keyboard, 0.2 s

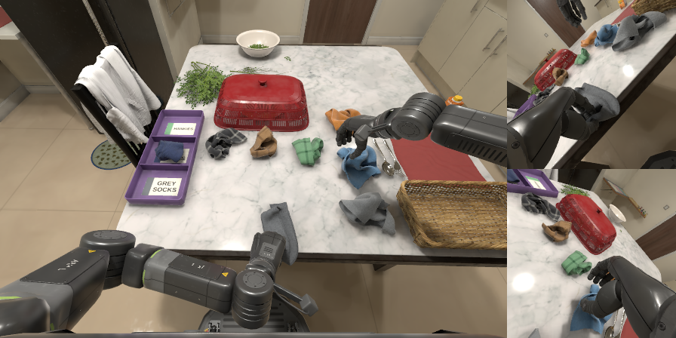R 271 484 436, 0 100 0, -34 0 94, 40, tips 15 20 124, 21 74 125, 4 74 125, -12 75 122, -28 77 109. L 55 624 180, 6 98 17, -31 18 -93, 3, tips 16 -40 123, 21 -58 126, 4 -58 124, -13 -54 122, -28 -55 109. Base. Head 0 52. Camera 644, 0 80 60, 100 0 0

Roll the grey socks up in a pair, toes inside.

L> d1 r2 w1 k2 j1 x3 thumb 1 -11 -6 index -1 5 -3 middle 0 3 -1 little 0 1 0
